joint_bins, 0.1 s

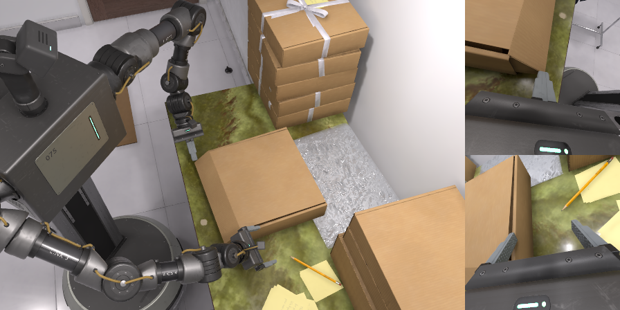R joints 55 -6 -77 46 -30 -9 -115, 612 174 83, 31 68 -67, 81 -56 -19, 110. L joints -4 80 -86 120 32 -6 -145, 215 365 54, 53 -46 -71, -66 -75 0, 0. Torso joints 811. Camera 844 -375 1491, -29 47 -83, 86 50 -2

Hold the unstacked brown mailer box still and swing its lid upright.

128 128 128 128 128 128 128 255 128 128 128 129 129 127 127 1 128
